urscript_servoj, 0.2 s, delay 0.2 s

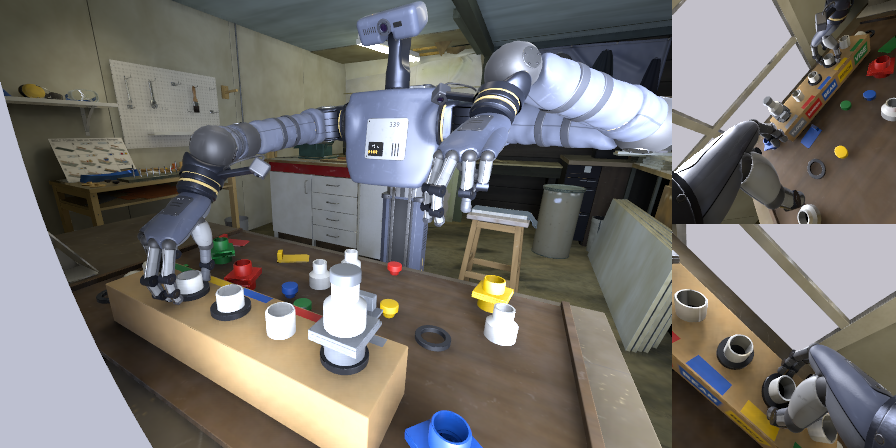R joints 81 14 -82 57 -122 60 -142, 732 -59 97, -1 0 -100, 99 17 -1, 48, tips 14 11 124, 24 75 125, 6 74 125, -10 42 57, -22 42 52. L joints 82 69 -68 118 74 -72 32, 515 267 212, 0 0 -100, -95 30 0, 77, tips 15 -1 124, 24 -93 126, 6 -93 125, -10 -40 66, -21 -39 59. Torso joints 663. Base. Camera 972 344 321, -82 -49 -29, -51 86 0
servoj([1.4113, 0.2487, -1.4242, 1.0011, -2.1352, 1.0499, -2.4722]) # right
rq_move(127) # right
set_thumb([0.014, 0.011, 0.124]) # right
set_index([0.024, 0.075, 0.125]) # right
set_middle([0.006, 0.074, 0.125]) # right
set_ring([-0.010, 0.042, 0.057]) # right
set_little([-0.022, 0.042, 0.052]) # right
servoj([1.4256, 1.1984, -1.1886, 2.0554, 1.2987, -1.2601, 0.5639]) # left
rq_move(51) # left
set_thumb([0.015, -0.001, 0.124]) # left
set_index([0.024, -0.093, 0.126]) # left
set_middle([0.006, -0.093, 0.125]) # left
set_ring([-0.010, -0.040, 0.066]) # left
set_little([-0.021, -0.039, 0.059]) # left
set_torso([0.663])
set_base([0.000, 0.000, 0.0000])

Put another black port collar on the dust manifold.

servoj([1.4121, 0.2467, -1.4240, 0.9972, -2.1325, 1.0510, -2.4750]) # right
rq_move(133) # right
set_thumb([0.014, 0.011, 0.123]) # right
set_index([0.023, 0.075, 0.126]) # right
set_middle([0.006, 0.075, 0.125]) # right
set_ring([-0.011, 0.042, 0.057]) # right
set_little([-0.021, 0.041, 0.053]) # right
servoj([1.3908, 1.1987, -1.2013, 2.0556, 1.2550, -1.2233, 0.5898]) # left
rq_move(49) # left
set_thumb([0.015, 0.000, 0.124]) # left
set_base([0.000, 0.000, 0.0005])
